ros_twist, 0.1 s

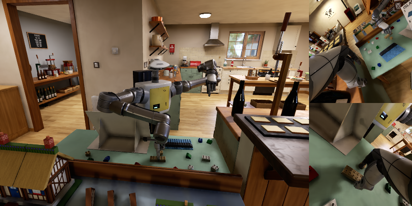R 501 -323 46, 0 0 -100, -77 64 0, 32, tips 13 17 134, 16 84 135, 7 47 80, -11 43 71. L 462 200 340, 0 0 -100, -71 71 0, 34, tips 13 -16 134, 16 -85 135, 7 -47 80, -11 -44 71. Base. Camera 1141 -847 637, -75 58 -30, 61 79 0

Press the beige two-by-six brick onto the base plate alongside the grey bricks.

right_twist: {linear: {x: -0.008, y: 0.000, z: -0.053}, angular: {x: 0.03, y: 0.03, z: 0.00}}
right_gripper: {position: 0.025}
right_thumb: {thumb_x: 0.000, thumb_y: 0.000, thumb_z: 0.000}
right_index: {index_x: 0.000, index_y: 0.000, index_z: 0.000}
right_middle: {middle_x: 0.000, middle_y: 0.000, middle_z: 0.000}
right_ring: {ring_x: 0.000, ring_y: 0.000, ring_z: 0.000}
left_twist: {linear: {x: 0.000, y: 0.000, z: 0.000}, angular: {x: 0.00, y: 0.00, z: 0.00}}
left_gripper: {position: 0.034}
left_thumb: {thumb_x: 0.000, thumb_y: 0.000, thumb_z: 0.000}
left_index: {index_x: 0.000, index_y: 0.000, index_z: 0.000}
left_middle: {middle_x: 0.000, middle_y: 0.000, middle_z: 0.000}
left_ring: {ring_x: 0.000, ring_y: 0.000, ring_z: 0.000}
cmd_vel: {linear: {x: 0.000, y: 0.000}, angular: {z: 0.00}}
